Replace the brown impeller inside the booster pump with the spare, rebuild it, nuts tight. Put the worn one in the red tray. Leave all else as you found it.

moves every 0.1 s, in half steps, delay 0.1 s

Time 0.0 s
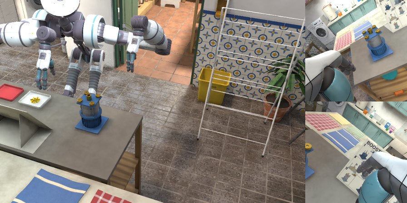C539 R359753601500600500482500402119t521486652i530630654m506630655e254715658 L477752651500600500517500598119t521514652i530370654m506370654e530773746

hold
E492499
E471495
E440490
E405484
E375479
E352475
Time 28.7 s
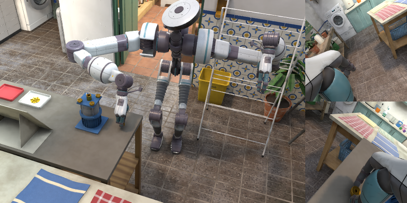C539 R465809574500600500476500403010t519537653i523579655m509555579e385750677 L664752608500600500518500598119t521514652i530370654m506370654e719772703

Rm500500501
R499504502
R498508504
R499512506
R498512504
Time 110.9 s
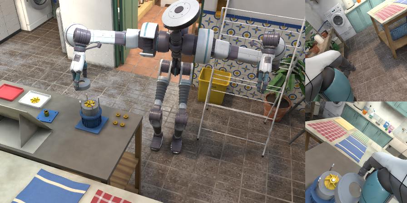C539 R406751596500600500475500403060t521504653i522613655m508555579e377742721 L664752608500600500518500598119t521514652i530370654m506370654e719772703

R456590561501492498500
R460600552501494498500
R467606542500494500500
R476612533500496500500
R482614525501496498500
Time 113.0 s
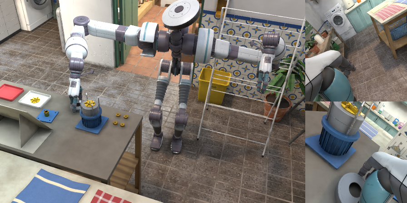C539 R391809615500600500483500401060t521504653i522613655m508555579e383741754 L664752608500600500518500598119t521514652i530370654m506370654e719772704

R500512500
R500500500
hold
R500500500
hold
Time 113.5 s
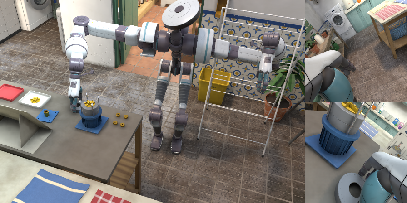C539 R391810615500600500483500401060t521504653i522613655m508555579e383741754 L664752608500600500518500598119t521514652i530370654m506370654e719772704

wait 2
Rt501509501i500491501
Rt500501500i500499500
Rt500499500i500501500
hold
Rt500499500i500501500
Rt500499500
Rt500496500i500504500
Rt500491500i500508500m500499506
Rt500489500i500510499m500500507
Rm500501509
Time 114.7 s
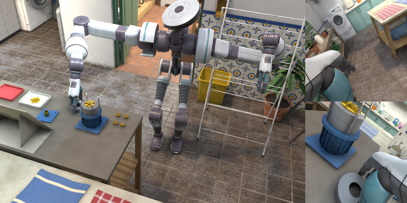C539 R391809615500600500483500401073t521495653i521623655m508555582e383741754 L664752608500600500518500598119t521514652i530370654m506370654e719772704

Ri500502500m500500508
Rm500499506
Rm500499504
Rm500500502
hold
Rm500500501
hold
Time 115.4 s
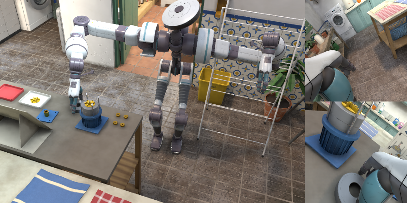C539 R391809615500600500483500401080t521490653i521626654m508554593e383741754 L664752608500600500518500598119t521514652i530370654m506370654e719772704

R500498500t500502500i500496501
R500480500t500505500i500492501
R500456500t500508500i500489501
R501424498500498500500t500510500i500489500
R504402495t500510500i500490500
R508388488t500511500i500490499
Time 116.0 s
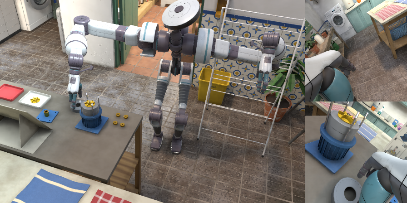C539 R391799615500600500484500401063t521500653i521613655m508554593e383741755 L664752608500600500518500598119t521514652i530370654m506370654e719772704

R513386482t500510500i500489494
R518388471502498501500t500510496i501489488
R525392461t501511489i502490484
R536402448t502511484i503491486
R544410439500498500500t502507486i502491492
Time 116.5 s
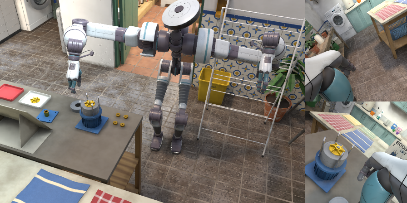C539 R396771609500600500485500401037t522517647i523594640m508554593e381741747 L664752608501600500518500598119t521514652i530370654m506370654e719771704

R552424427500496500500t501506490i501495497
R560440420t501505495
R564464413502498501500t500506497i500497500e495500380 Le500502500
R564482413500496500500t500502499
R556502425t500501500
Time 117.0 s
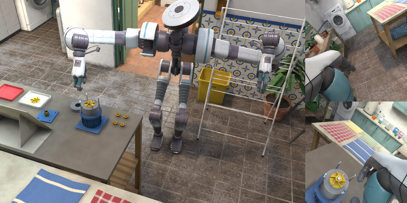C539 R410756590500600500487500401023t524527633i525587635m508554593e377743719 L664752608501600500518500598119t521514652i530370654m506370654e719771704

R546520440t500503500i500499500
R529534463499498502500t500501500i500499500
R513544482t501503499i501496499m500500498
R504546497t500502500i500499500m500501500
R499538502t500502500i500499500m501500500
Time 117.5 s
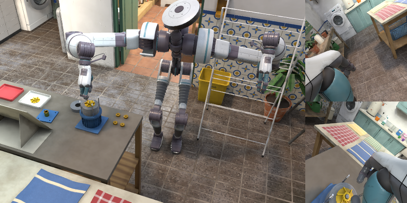C539 R418763579499600501489500401019t524530633i526583635m508554592e378744704 L664752608500600500518500598119t521514652i530370654m506370654e719772704

R499522502t500502500i500502500m500500501
hold
Ri500501500
hold
hold
R500514500
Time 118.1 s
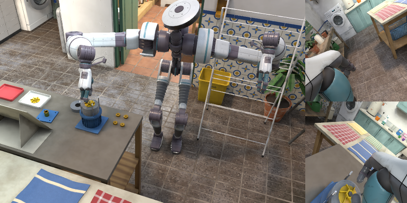C539 R418767579500600500489500401017t524532633i526585635m508554593e378745706 L664752608500600500518500598119t521514652i530370654m506370654e719772704

R500530500500502500500
R502542501
R501540503
R499532502
R497522501
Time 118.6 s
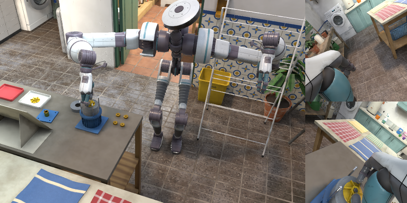C539 R418775579499600500488500401017t524532633i526585635m508554593e378747708 L664752608500600500518500598119t521514652i530370654m506370654e719772704

R500512500
hold
hold
hold
Rt500503500i500497500
Rt500505500i500495500
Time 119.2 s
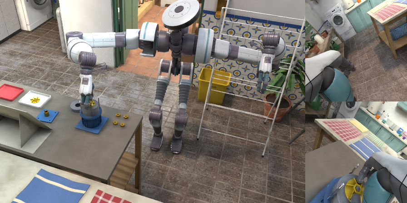C539 R418777579499600500488500401017t524532633i526584635m508554593e378747708 L664752608500600500518500598119t521514652i530370654m506370654e719772704

hold
Rt500499500i501495500
Rt500497500i501495500
hold
Rt500501500i500500499
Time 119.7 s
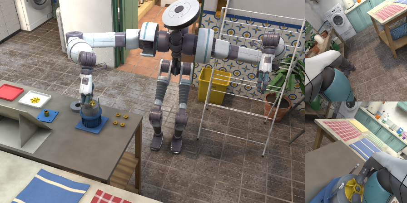C539 R418777579499600500488500401013t524533633i527578635m508554593e378747708 L664752608500600500518500598119t521514652i530370654m506370654e719772704

Rt500503499i500499499m500500497
R500500500m500499496
Rt500503499
R500496500i500498500m500500496
R500494500m500500496
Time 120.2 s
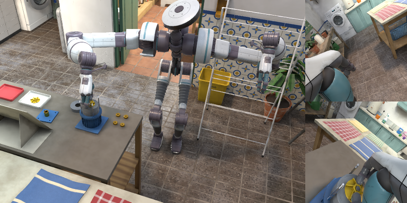C539 R418777579499600500488500401010t524535633i526578635m508554589e378747708 L664752608500600500518500598119t521514652i530370654m506370654e719772704

R500488500i500497499
R498482499m500501497
R498470499
R500456500
R500444500e501482489
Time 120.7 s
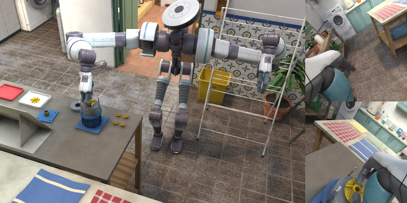C539 R418772579500600500488500401010t524535633i526577635m508555584e378747708 L664752608500600500518500598119t521514652i530370654m506370654e719772704

R497434501
R489438508
R474454521500498500500
R452478537
R430500553501496498500
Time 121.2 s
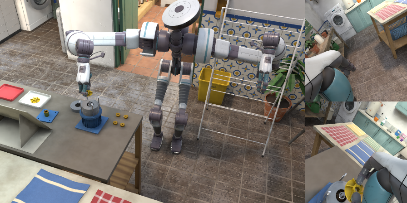C539 R415758582499600500489499401010t524536633i526577635m508555584e378743707 L664752608500600500518500598119t521514652i530370654m506370654e718771704

R418520565
R415532568500496500500
R417542567t500503499i501496499
R421546564500498500500m500500498
R421550564501498498500t500504499i501495498m500500497
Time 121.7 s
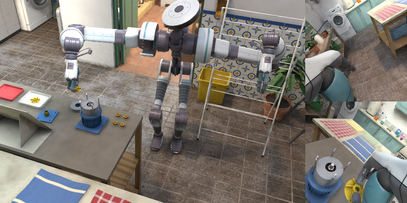C539 R395765597500600500492500400010t524535633i526577635m508555584e378743729 L664752608500600500518500598119t521514652i530370654m506370654e718772704

R422554562501496498500m500500497e512498583
R422558562t500505498i501494497m500500497
R423560559500498500500m500501498
R425562560500498500500t501507498
R428566559500498500500
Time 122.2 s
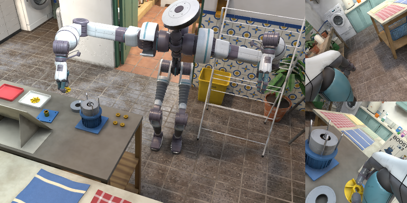C539 R376779613500600500494500400011t524535634i527577635m508556579e381741749 L664752608500600500518500598119t521514652i530370654m506370654e718772704

R429570557500498500500
R430574553500498500500e513500537
R437578550500498500500e511504532
R443580546499498502500
R457576535499498502500
